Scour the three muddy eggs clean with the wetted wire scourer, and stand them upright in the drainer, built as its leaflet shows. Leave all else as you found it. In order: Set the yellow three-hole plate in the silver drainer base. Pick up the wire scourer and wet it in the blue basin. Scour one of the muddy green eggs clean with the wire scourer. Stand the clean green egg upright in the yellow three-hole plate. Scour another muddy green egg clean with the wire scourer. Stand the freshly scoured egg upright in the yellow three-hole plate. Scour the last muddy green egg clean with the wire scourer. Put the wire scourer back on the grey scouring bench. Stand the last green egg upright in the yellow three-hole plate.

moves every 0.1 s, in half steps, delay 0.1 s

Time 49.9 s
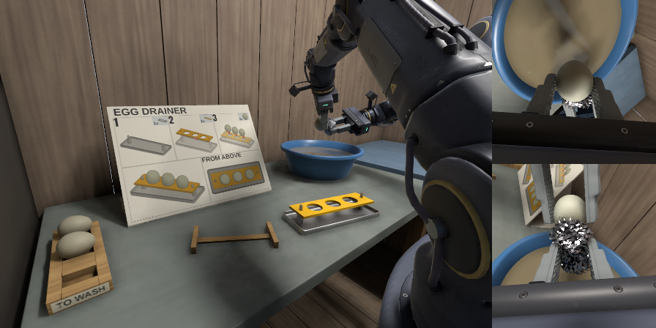C516 R576524462404526488478455587031e651464409 L571521459526583549510447584044e550464351

R491474475 L500498497471408443500
R517566529 L500500500474412449500
R502610554 L499502501494478489500
R465588538 L501496499515552531500
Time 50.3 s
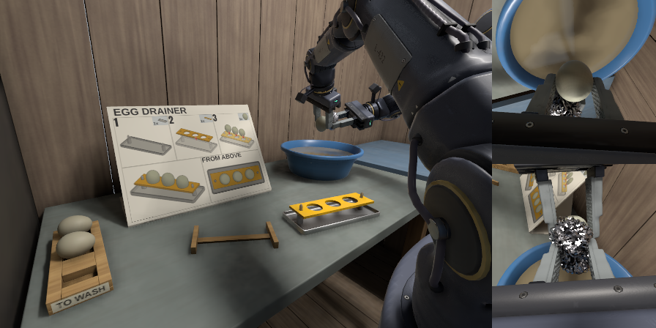C516 R576524461404526488478456587031e652459405 L571522459526583549448469580044e553464352

R471522508 L498494493527586550500
R501470490 L498496493527586550500
R503482500 L501498493526582548500
R484520515 L503502497526582548500
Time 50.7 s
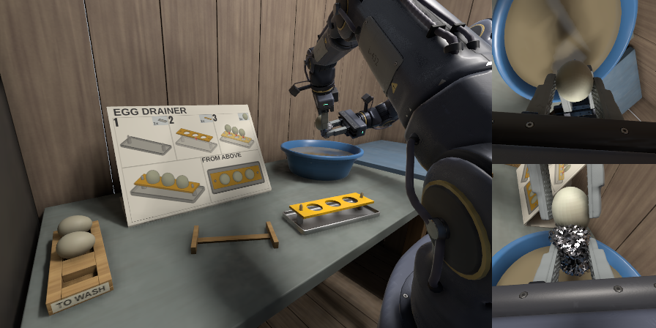C516 R573527463404526488477455587031e650466411 L570521458526583550511446584044e550464351

R493510507 L500504500525580547500
R517470491 L499500499525582547500
R510480495 L500496494526582548500
R488518510 L500498497526582548500
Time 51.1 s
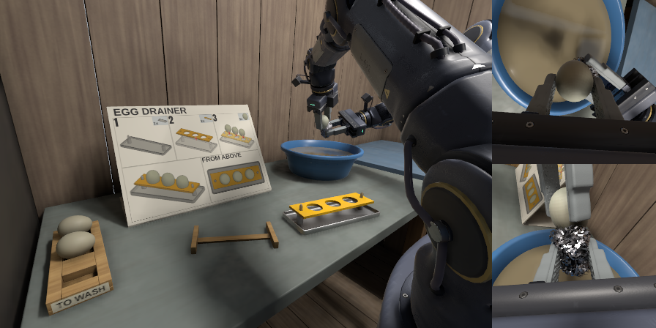C516 R573527464404526489478455587031e650466411 L571521459526583549570448549044e547464352

R495510506 L500502500526582548500
R518476489 L500500500526582548500
R514484491 L500496494526580548500
R493518505 L500496494526582548500
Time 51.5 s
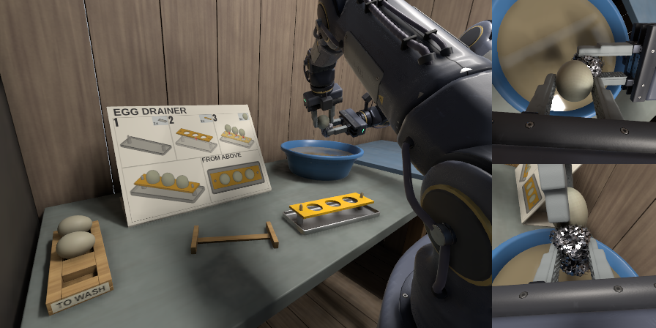C516 R574527465404526488478455587031e650466411 L570521459526583549596475492044e544466352

R499510501 L501500499525580547500
R517480488 L500500500525580547500
R512488487 L501496496526584548500
R493520499 L501498496526582548500
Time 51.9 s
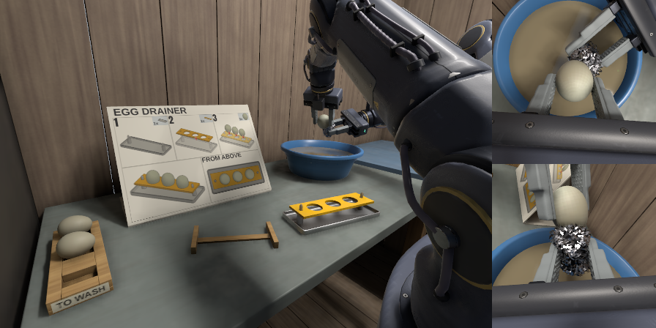C516 R576527465404526488478455587031e651466411 L571521459526583549577512438044e541467353

R494514497 L499500499526582548500
R509486487 L500500497524578544500
R515474484 L500496494515548528500
L501498496508520512500
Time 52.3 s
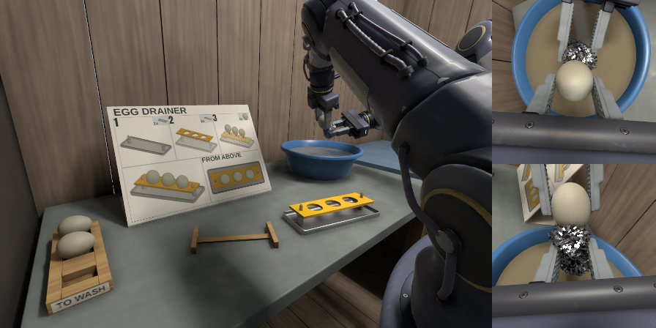C516 R576528464404526488478455587031e651466411 L570521459526583549526543413044e538469353

hold
hold
hold
R504474487 L500498494491468481500
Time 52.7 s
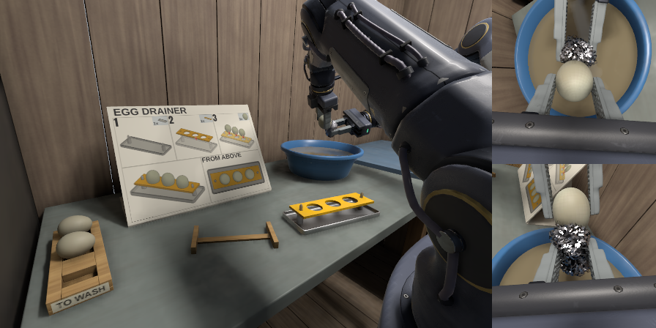C516 R576527463404526488477456587031e652465410 L571521459526583549522545413044e538469353

R506446476 L500500494483446468500
R487416452 L501498496495484490500
R468414443 L501498499512544525500
R489480479 L501498499526584548500
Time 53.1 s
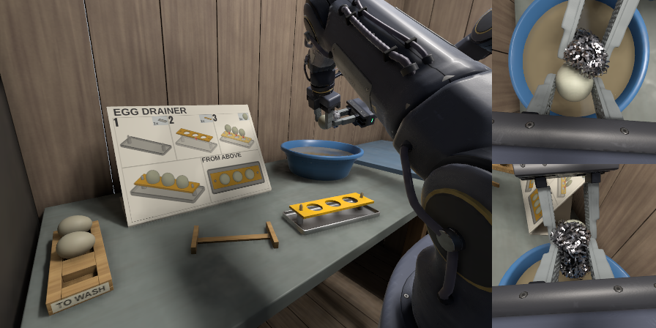C516 R576516457404526488478455587031e653458404 L570521459526583549538538416044e539468353

R522558529e492540541 L501498499527586550500
R522606559 L500500500508522512500
R495590547 L503496497485448469500
R492512506 L500494494472408444500
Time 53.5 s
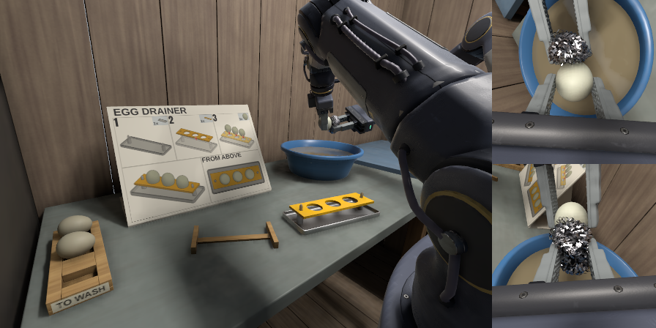C516 R577526463404525488477456587031e651462408 L570522459526583549501550414044e537470354

R503434467 L500494494474412446500
R488394440 L500496494494478486500
R465410438 L501498496515550531500
R488484481 L501500499529592554500
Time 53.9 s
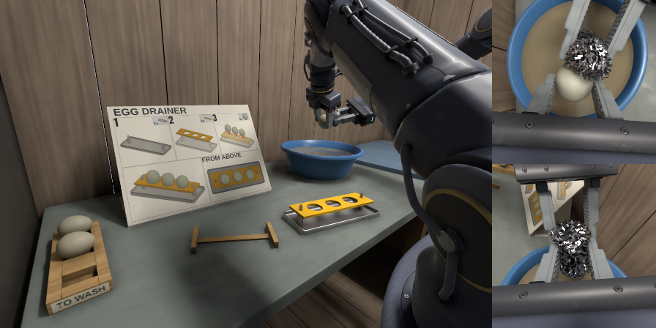C516 R575515456404526489478455587031e652457403 L571521458526583549542536417044e539468353

R525552529 L500500500528590553500
R529600557 L500500500508524515500
R504596552 L503496497485450469500e501500501
R496524513 L501494496472408444500
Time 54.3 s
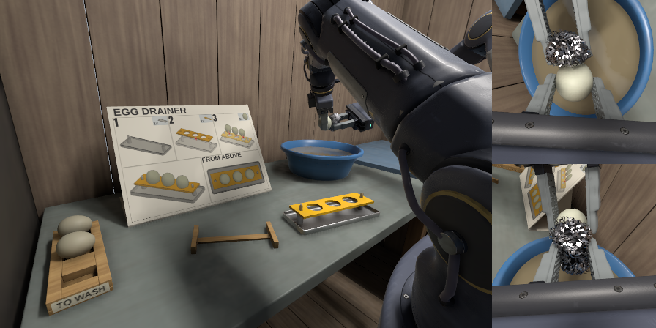C516 R577525462404525488477456587031e652461406 L571522459526583549502550413044e537470354

R502440472 L498496496474414449500
R486398441 L500496494494478486500
R465412438 L501498496517550529500
R486482479 L499500499529594554500
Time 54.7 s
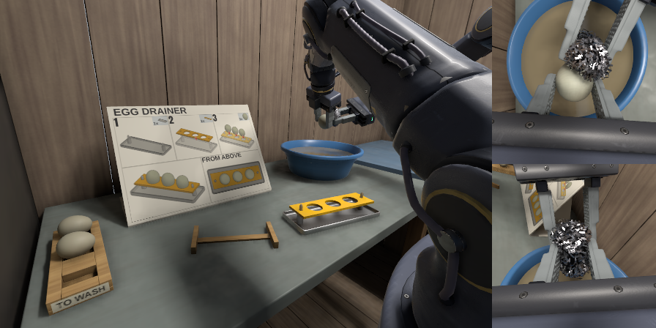C516 R575515457404526488478455587031e652457403 L571521458526583549542536417044e538468353

R525548526 L499500499529592554500
R533578547 L501500499512536522500
R510570536 L503496497495480487500
R488556525 L500494494483446468500
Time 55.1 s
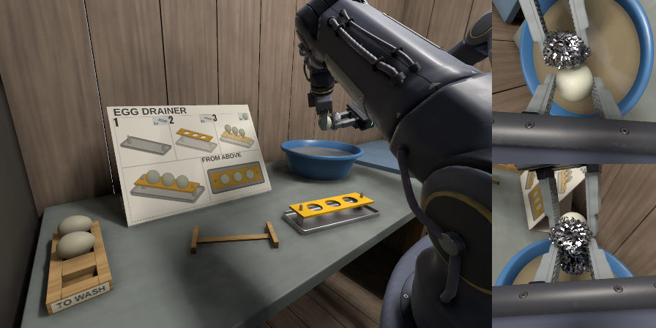C516 R578522461404525488478456587031e652460405 L571522459526583549494552415044e536470354

R485546519 L498496496483448468500
R494512503 L500498497497486492500
R506472484 L500498497511532518500
R512446470 L500496494518556533500
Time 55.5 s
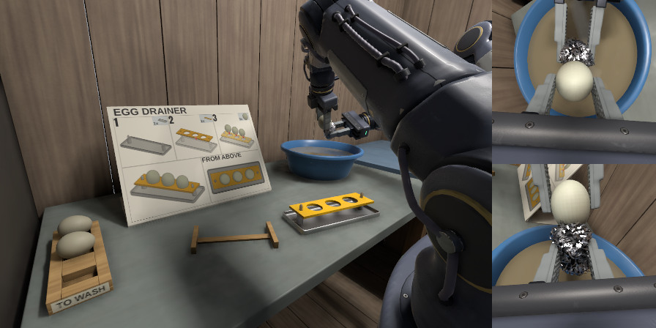C516 R576528464404525488477456587031e650466411 L571521459526583549517546413044e537469353

R507440466 L500498497517550529500
R480424454 L501502499499498499500
R458422451 L501500499480438463500
R484476488 L501498496471404443500
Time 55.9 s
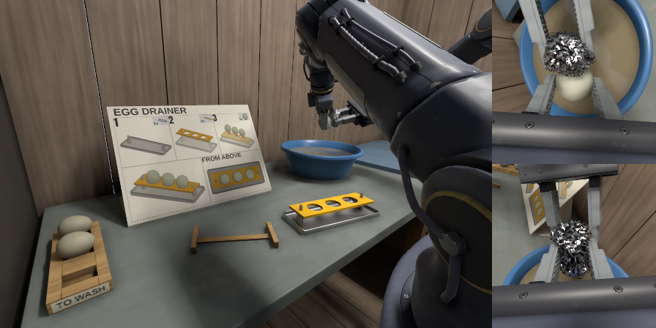C516 R575515456404526489478455587031e652457403 L571522459526583549502550413044e536470354

R525548534 L500496497474412449500
R529598560 L500498500494476486500
R505600548 L501496499517550529500
R497530506 L500496494529594554500
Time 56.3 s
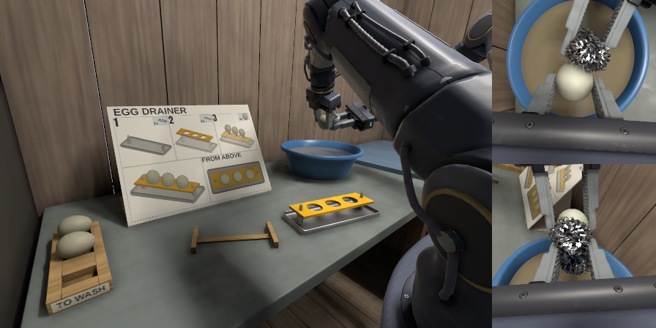C516 R577525463404526488477456587031e652461407 L571522459526583549541537417044e539469353

R506444464 L500496494527588550500
R486398441 L500496494508522512500
R462410443 L501500496485448469500
R484478488 L501500499471408446500
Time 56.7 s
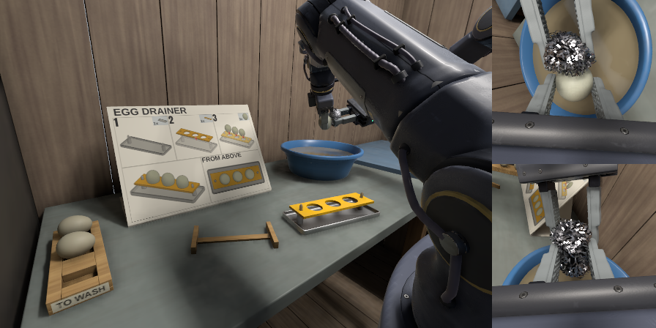C516 R575515456404526489478455587031e652457403 L571521458526583549502550414044e536470353

R524548536 L501498499472412447500
R529598560 L500498500494476486500
R503600547 L501494499517552529500
R498550514 L498494496529594554500
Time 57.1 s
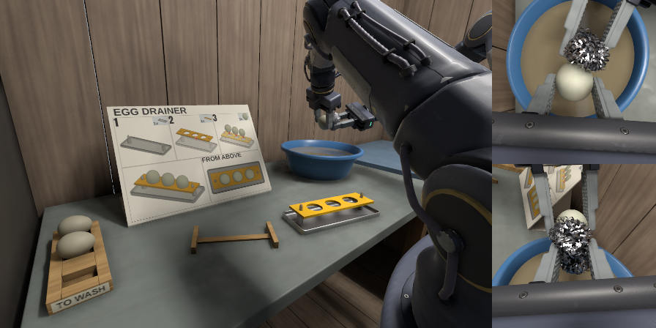C516 R577524462404526488477456587031e652461407 L571522459526583549542537417044e539468353

R509484484 L498496496528590553500
R500418453 L500498494508522512500
R481398444 L500500494485448469500
R488468486 L501500496472406444500
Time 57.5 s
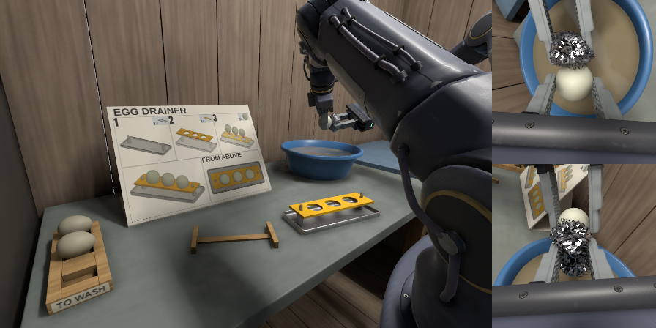C516 R577519458404526489478455587031e652460406 L570521459526583549502550414044e536470353

R512562541 L503498497472412447500
R511598553 L501498501492478488500
R488576530 L500496500514544526500
R480534506 L497496494518554530500
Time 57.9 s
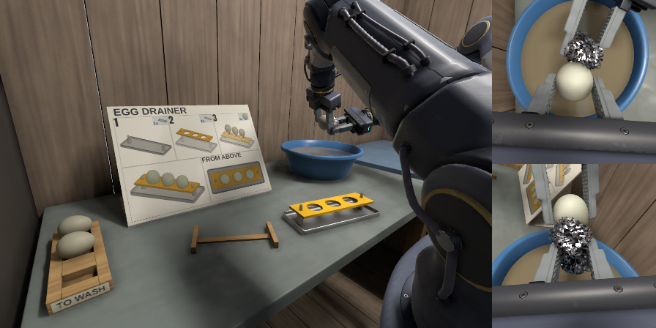C516 R577527464404525488477456587031e651464409 L571522459526583549542536417044e539468353

R490512499 L500496494509526514500
hold
R501500499
hold
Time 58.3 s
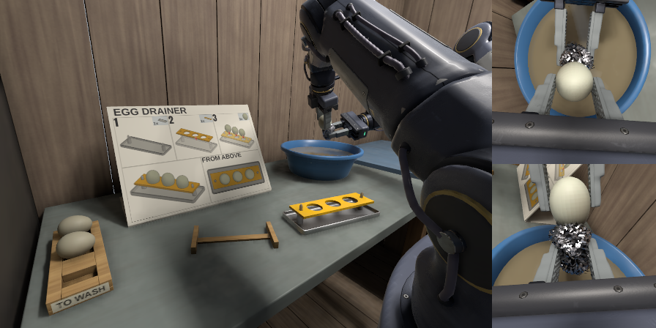C516 R575530464404526488477455587031e650467412 L571521459526583549522545413044e537469353

hold
hold
R503496497 L502494474497490494500
R507494498 L506492446494480489500
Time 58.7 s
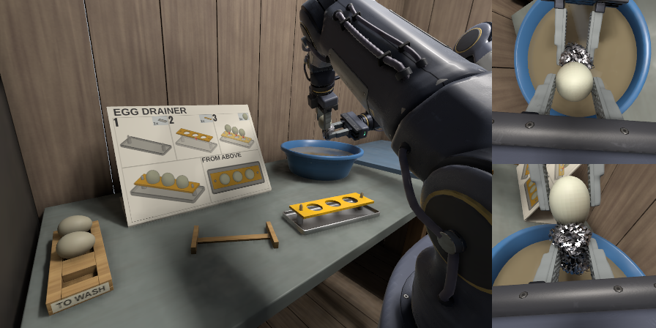C516 R575530465404526488477456587031e650467412 L571521459526583549523544413044e537469353

R515492498 L508490406488472486500
R520494499 L509498378480468487500
R518498501498502493500 L509516364469462493500
R514504505495504485500 L507540362456458498500
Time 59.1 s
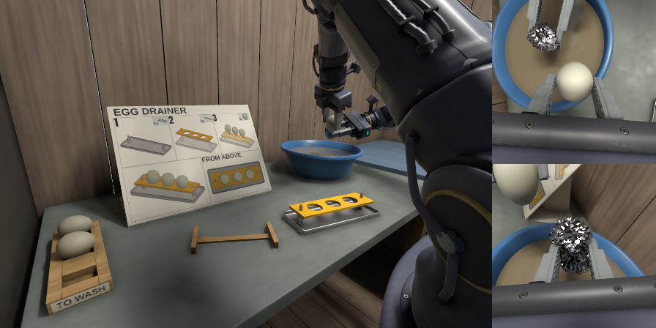C516 R578529465404526488477456587031e651467411 L573521439524586546544533416044e534456341

R505516510490510472500 L505564368444454508500
R495530514486516460500 L502578374437452515500
R485542513481520447500 L502580382443450518500
R482548516478522439500 L503574394455452516500
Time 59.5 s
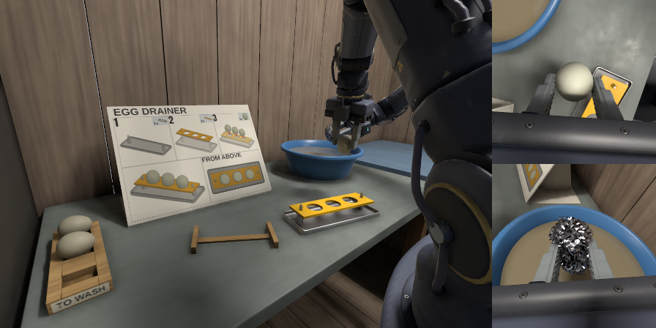C516 R579534467411546493476468592031e648463409 L573534413508598516569506428044e541449335

R479552516479522440500 L503568405469454513500
R481556518484520447500 L504560419482456508500
R481562515488516459500 L503544440492462503500
R481564515492512471500 L504526460499470501500
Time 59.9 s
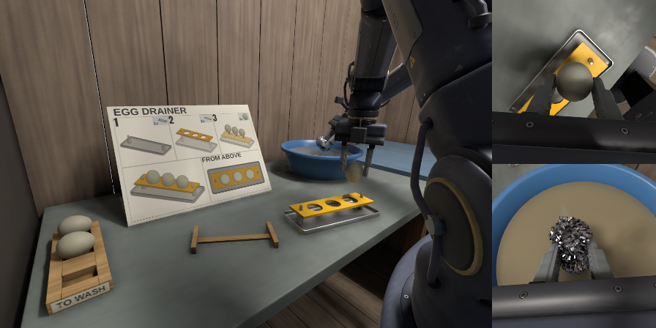C516 R575545471435576495481490598031e634461409 L574548396499600497588500453044e549448335

R481568512492510476500 L503512479500482500500
R482562511494508480500
R485548508495506485500
R487532505498504490500
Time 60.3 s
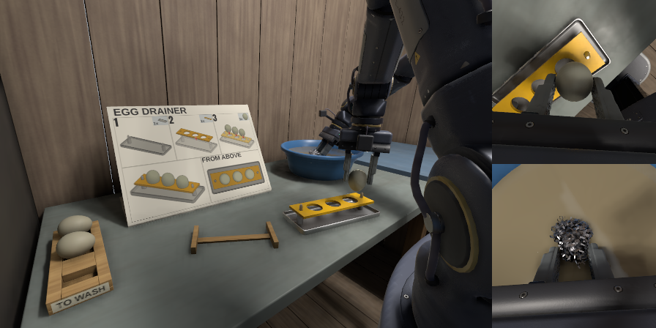C516 R571559474448585494487499599031e623468413 L575550392499600497593500463044e550447334

R496514502500502494500
hold
R500498497
hold
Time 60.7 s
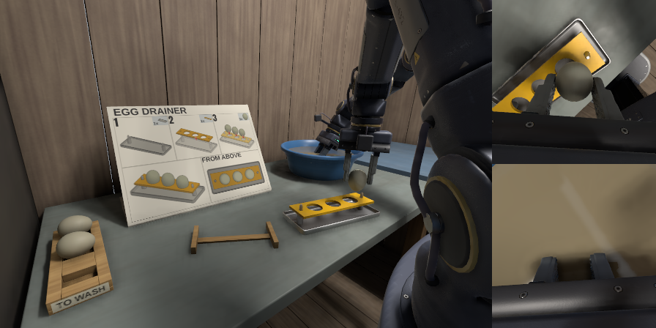C516 R570562475451587494488500599031e619471414 L575550392499600497593500463044e550447334

L497500497
L491506495
L487512491
L483522489
